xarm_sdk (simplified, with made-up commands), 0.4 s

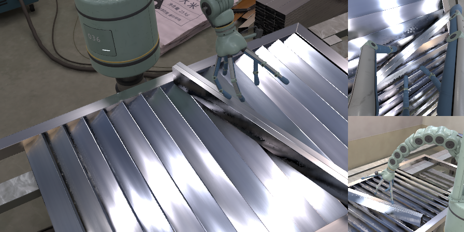R 217 603 217, 15 38 -91, 93 -37 0, 89, tips 0 -51 191, 138 -45 166, 30 41 191, -30 41 191, -136 -44 168. Camera 1247 980 1223, -60 -37 -71, -46 89 -8
arm.set_servo_cartesian([217.0, 603.0, 217.2, 180.0, -24.0, 68.1])
arm.set_gripper_position(415)
arm.move_thumb(0.0, -50.8, 191.4)
arm.move_index(138.0, -44.8, 165.7)
arm.move_middle(29.7, 40.9, 191.1)
arm.move_ring(-29.9, 41.1, 191.1)
arm.move_little(-136.2, -44.2, 167.7)

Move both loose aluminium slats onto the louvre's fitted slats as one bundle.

finish()
